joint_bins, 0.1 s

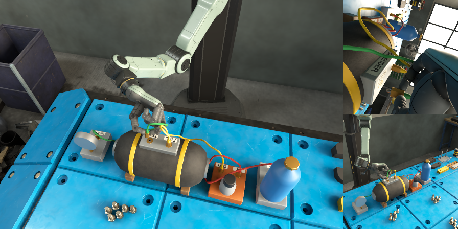R joints 45 43 82 69 -92 -130, 721 -329 1043, 92 -8 -39, 9 100 0, 3, tips 21 39 129, 24 68 131, 8 54 75, -14 52 67. Torso joints 545. Base. Camera 1201 -238 1790, -60 -1 -80, 2 100 -3

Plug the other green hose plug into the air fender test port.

128 128 127 129 128 128 0 128 128 128 128 128 128 128 128 128 128 128 128 128 128 128 128
